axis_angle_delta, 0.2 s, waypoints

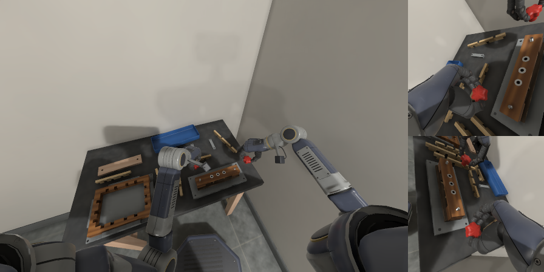R 462 -243 103, 0 0 -100, 44 90 0, 30, tips 15 25 124, 24 69 125, 6 70 125, -10 43 56, -22 42 51. L 446 16 109, 0 1 -100, -91 41 1, 30, tips 15 -25 124, 23 -70 125, 7 -70 125, -10 -43 56, -22 -42 51. Base. Camera 112 -7 673, 67 -4 -74, -7 -100 0

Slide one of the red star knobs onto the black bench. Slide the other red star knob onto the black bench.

right position: 0.6 -1.4 -2.4; rotation: -0.15 0.03 0.99 1.0; gripper: 1.5; thumb: 0.5 4.0 -1.8; index: -0.3 -2.3 -0.8; middle: 0.0 -2.1 -0.9; ring: 0.0 0.0 0.0; little: 0.1 -0.1 0.1
left position: 1.4 0.5 -0.6; rotation: -0.06 -0.03 -1.00 10.0; gripper: 1.5; thumb: 0.5 -3.9 -1.8; index: -0.2 2.3 -0.8; middle: -0.1 2.1 -0.8; ring: 0.0 0.1 0.0; little: 0.0 0.0 0.0
base: 0.0 0.0 0.0
